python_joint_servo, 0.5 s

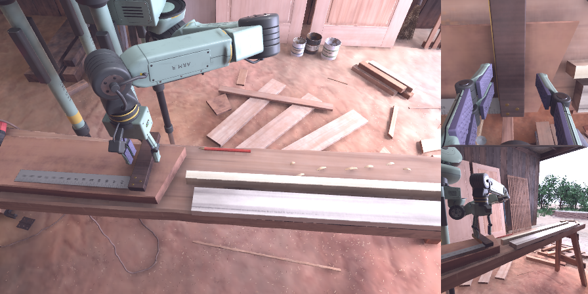R joints 29 110 75 113 66 97 -53, 230 -416 91, 3 2 -100, 100 -5 3, 56. Torso joints 558. Camera 455 -812 646, -5 61 -79, 100 7 0
arm.servo_j([0.511, 1.924, 1.309, 1.968, 1.145, 1.693, -0.925])
arm.gripper.move(0.056)
torso.move(0.558)

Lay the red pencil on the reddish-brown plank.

arm.servo_j([0.388, 1.870, 1.201, 2.000, 1.144, 1.788, -0.539])
arm.gripper.move(0.053)
